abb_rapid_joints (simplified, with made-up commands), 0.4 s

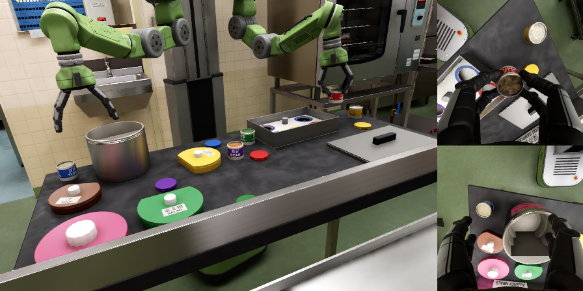R joints 60 -16 86 40 124 143 -26, 292 -565 157, 0 0 -100, 0 100 0, 126, tips 18 -74 147, 18 74 147, -18 74 147, -18 -74 147. L joints 2 -16 66 65 46 -137 -94, 511 239 128, 13 10 -99, 77 61 16, 29, tips 19 22 146, 18 -23 146, -18 -24 146, -18 24 146. Torso joints 785. Base. Camera 1144 -656 376, -79 48 -39, 54 84 -7
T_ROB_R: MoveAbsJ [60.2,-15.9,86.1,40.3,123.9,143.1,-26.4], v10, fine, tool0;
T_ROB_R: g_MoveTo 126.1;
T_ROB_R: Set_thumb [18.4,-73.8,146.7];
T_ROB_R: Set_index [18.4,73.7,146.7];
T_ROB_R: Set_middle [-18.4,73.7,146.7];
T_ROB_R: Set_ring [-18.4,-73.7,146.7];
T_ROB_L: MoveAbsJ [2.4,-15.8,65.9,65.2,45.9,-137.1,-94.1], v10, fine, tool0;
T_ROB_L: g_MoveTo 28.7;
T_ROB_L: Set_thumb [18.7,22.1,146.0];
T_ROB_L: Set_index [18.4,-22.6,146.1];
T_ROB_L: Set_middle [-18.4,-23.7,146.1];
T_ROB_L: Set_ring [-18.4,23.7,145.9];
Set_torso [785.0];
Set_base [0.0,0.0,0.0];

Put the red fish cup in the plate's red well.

T_ROB_R: MoveAbsJ [60.3,-15.9,86.1,40.3,124.0,143.1,-26.5], v10, fine, tool0;
T_ROB_R: Set_index [18.4,73.6,146.7];
T_ROB_L: MoveAbsJ [-8.4,-11.6,71.9,49.7,43.0,-137.8,-53.4], v200, fine, tool0;
T_ROB_L: g_MoveTo 13.8;
T_ROB_L: Set_thumb [18.5,14.5,143.3];
T_ROB_L: Set_index [18.4,-11.1,142.1];
T_ROB_L: Set_middle [-18.4,-11.2,142.0];
T_ROB_L: Set_ring [-18.4,12.1,142.6];
Set_base [0.0,0.1,0.0];
